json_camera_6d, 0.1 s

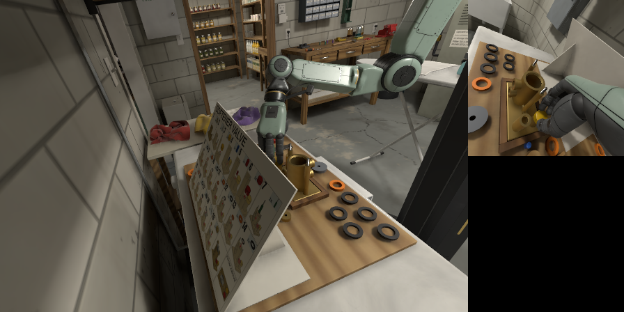R 138 -1 665, 13 83 54, -36 55 -75, 18, tips 20 37 149, 31 73 151, 8 75 150, -13 48 79. Base. Camera 476, -13 -83 -55
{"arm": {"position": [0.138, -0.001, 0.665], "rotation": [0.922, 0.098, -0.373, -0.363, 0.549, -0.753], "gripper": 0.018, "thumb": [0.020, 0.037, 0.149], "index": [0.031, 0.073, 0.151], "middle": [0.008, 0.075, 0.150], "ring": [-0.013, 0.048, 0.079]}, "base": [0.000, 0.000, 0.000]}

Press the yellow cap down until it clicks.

{"arm": {"position": [0.142, 0.012, 0.675], "rotation": [0.922, 0.095, -0.376, -0.363, 0.553, -0.750], "gripper": 0.004, "thumb": [0.020, 0.040, 0.147], "index": [0.030, 0.070, 0.149], "middle": [0.008, 0.072, 0.149], "ring": [-0.013, 0.048, 0.078]}, "base": [0.000, 0.000, 0.000]}
